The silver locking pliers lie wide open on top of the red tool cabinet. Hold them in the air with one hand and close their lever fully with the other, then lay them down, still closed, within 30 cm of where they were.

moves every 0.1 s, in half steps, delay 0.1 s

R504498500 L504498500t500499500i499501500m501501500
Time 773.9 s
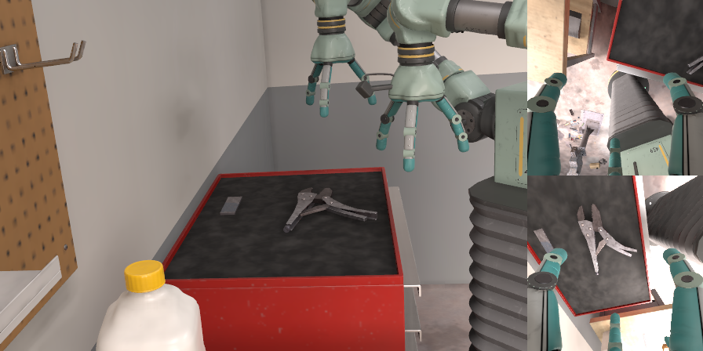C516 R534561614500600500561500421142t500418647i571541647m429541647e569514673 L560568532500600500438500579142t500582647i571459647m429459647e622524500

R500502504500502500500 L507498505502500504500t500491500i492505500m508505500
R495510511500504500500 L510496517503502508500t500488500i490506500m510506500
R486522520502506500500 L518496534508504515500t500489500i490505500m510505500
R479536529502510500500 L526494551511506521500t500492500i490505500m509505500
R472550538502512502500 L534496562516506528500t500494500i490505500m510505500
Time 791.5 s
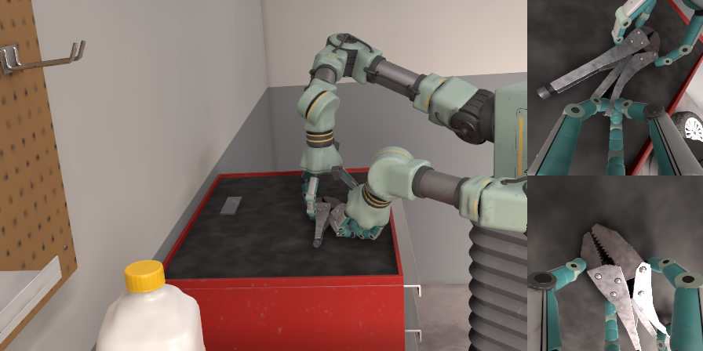C516 R525621615500600505557504418091t500445648i551531647m457515646e548542676 L537621579477570568529438573002t500508645i509489646m494499644e605585494

Rt500498499i502501500m498502500 Lt500502500i502499500m498499500
Rt500497500i503501500m498504500 Lt500503500i503498500m497498500
Rt500496500i504501500m497505500 Lt500503500i504498500m497498500
Rt500489500i512505500m482515500 Lt500507500i509499500m492494501
Rt500488499i512506500m479524499 Lt500507501i510499501m489491503
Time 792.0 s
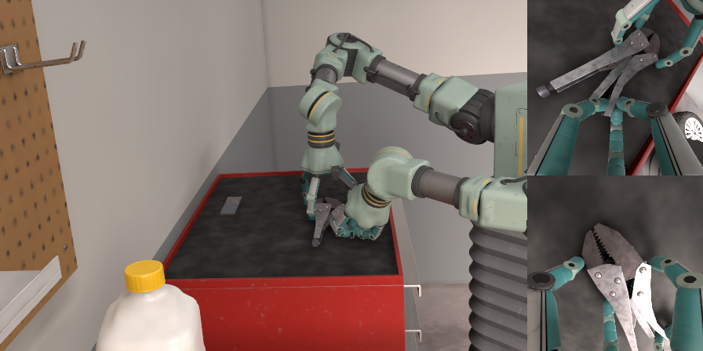C516 R525621615499600505558505419098t500441648i554533647m453514646e548542676 L536621579477570568529438573008t500511645i510488646m492498643e605585494

Rt500491499i507503500m480525498 Lt500506501i510500501m487489504
Ri500499499m488519496 Li508502501m486488505
Ri496497500m495513498 Li507503500m486487505
Rm501510499 Lt500501500i506505500m485486505
R504496500m505508500 Li506506500m485486505
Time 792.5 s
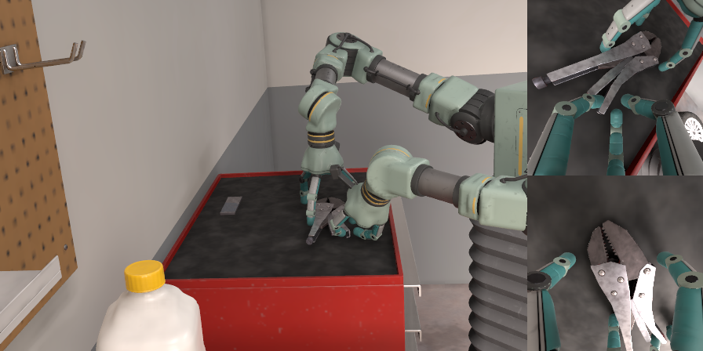C516 R525621615499600505558505419133t500430647i562536647m428539644e548542676 L536620579477570568528438573021t500519646i518485646m488495644e604584494

R504490500m508505501 L505502495i506506501m484485506
R504480498m510503501 L507498491i506507501m484485506
R506464497m509502501 L508490485i505506501m484484505
R504450498m509501501 L509480479m485484504
R504432500i498499500m509500501 L512468470i503503501m487486504
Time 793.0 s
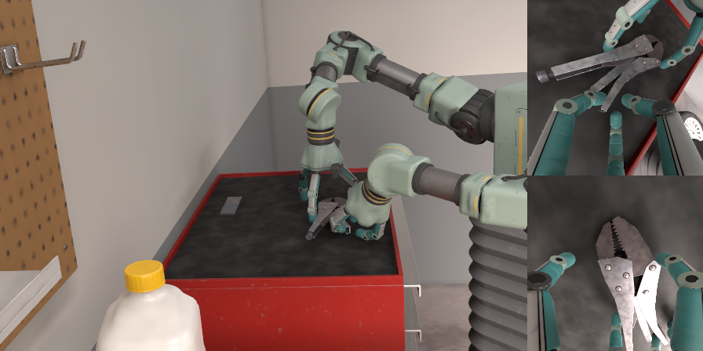C516 R525617615500600506558505419129t500430647i562536647m436541645e549540676 L537618578477570568528438573027t500520646i521491646m481490646e606583493

R504420500m504496501 L516456466i499500500
R504410500m500494501e520466496 L517444462i495498500m496496502
R504408500m498495501 L517434462i494497499m508508498
R502412502 L516432464m512511497
R502420500m499498500 L516434468i498499500m511510497
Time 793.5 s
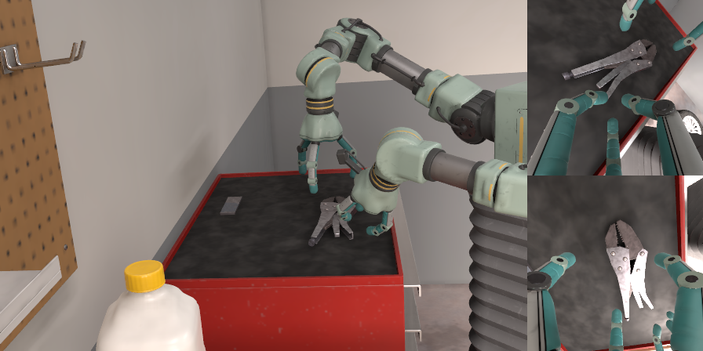C516 R525598615499600505559505419124t500430647i560535647m440536647e555531676 L540607569476570568529438573032t500520646i519490647m474482649e610575486

R504434500 L513444472i499500500
R504450500 L511454478
R504466500 L506470487
R502480500 L505482493
R502490502 L504490498
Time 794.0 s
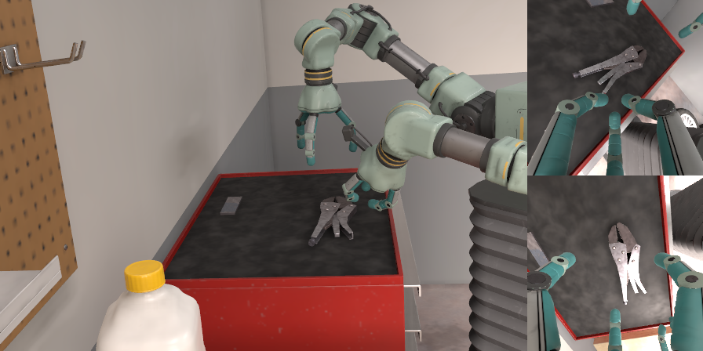C516 R525586615499600505559505419124t500430647i560535647m440535647e559525674 L542597564477570568529438573025t500520646i518490646m482489647e612570484

hold
hold
hold
hold
hold
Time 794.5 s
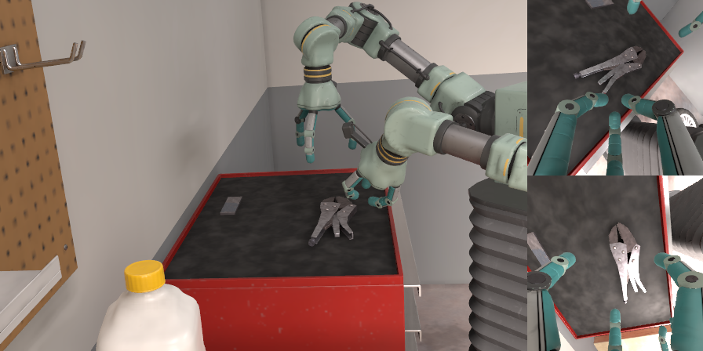C516 R525585615500600505559505419124t500430647i560535647m440535647e559525674 L542596564477570568529438573024t500520646i518490646m482489647e612570484

L504498501
hold
hold
hold
hold
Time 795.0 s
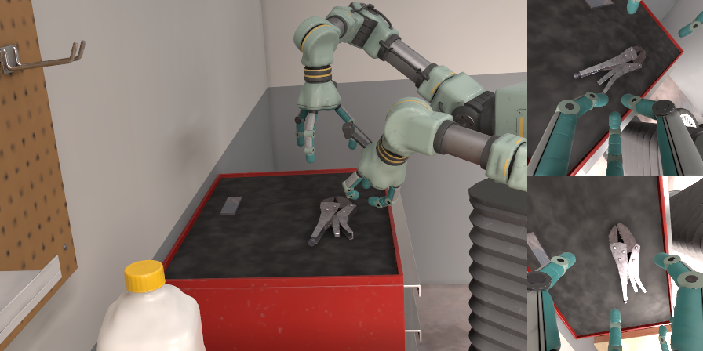C516 R525585615499600505559505419124t500430647i560535647m440535647e559525674 L542596564477570568529438573024t500520646i518490646m482489647e612570484

hold
L504498500
done
